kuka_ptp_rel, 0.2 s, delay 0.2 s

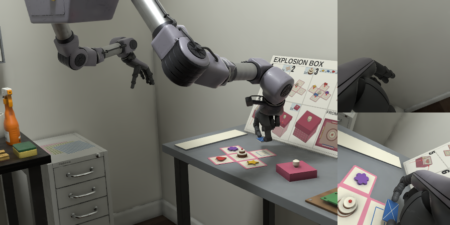R joints -12 44 95 73 -59 -57, 378 -428 44, 0 -1 -100, 64 77 0, 19, tips 15 22 108, 23 68 110, 5 45 65, -12 42 57, -28 39 52. L joints 21 20 75 22 -61 -6, 592 425 107, 0 0 -100, -100 0 0, 96, tips 15 12 123, 26 -105 124, 5 -106 125, -16 -106 122, -40 -102 103. Torso joints 622. Base. Camera -744 -1241 478, 65 72 -24, 73 -68 -5

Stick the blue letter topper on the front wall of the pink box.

R: PTP_REL {A1 0.22, A2 0.09, A3 -0.30, A4 0.39, A5 -0.34, A6 -0.34}
R: GRIP(4.5)
L: PTP_REL {A1 0.10, A2 -0.02, A3 -0.10, A4 -0.01, A5 0.02, A6 -0.03}
